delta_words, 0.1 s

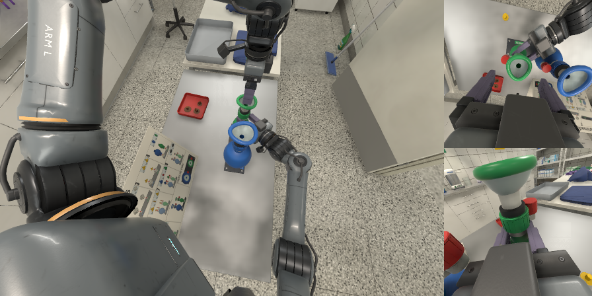R 91 573 382, -60 14 78, 79 0 61, 38. L 90 408 384, 0 100 0, -17 0 -99, 94. Base. Head 49 67. Camera 1508, 0 92 39, 100 0 0

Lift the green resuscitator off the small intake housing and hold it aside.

R up 10 tipaway 0 close 38 L right 0 open 1 B500500500 E499500
